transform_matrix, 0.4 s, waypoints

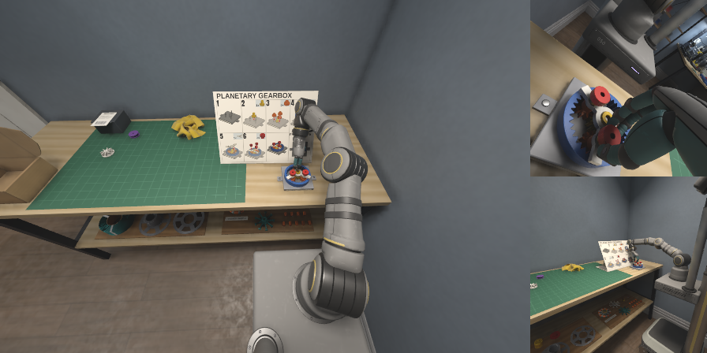R 501 3 65, 0 0 -100, -96 29 0, 20, tips 13 22 105, 20 55 105, 6 54 106. Base. Camera 15 156 615, 61 -2 -79, -4 -100 0
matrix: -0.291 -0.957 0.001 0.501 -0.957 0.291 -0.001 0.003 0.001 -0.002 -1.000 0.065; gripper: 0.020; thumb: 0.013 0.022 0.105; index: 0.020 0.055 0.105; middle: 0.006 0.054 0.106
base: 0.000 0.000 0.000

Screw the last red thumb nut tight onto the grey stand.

matrix: -0.725 -0.689 0.000 0.500 -0.689 0.725 -0.003 0.002 0.002 -0.003 -1.000 0.065; gripper: 0.004; thumb: 0.013 0.031 0.103; index: 0.019 0.052 0.105; middle: 0.006 0.050 0.104
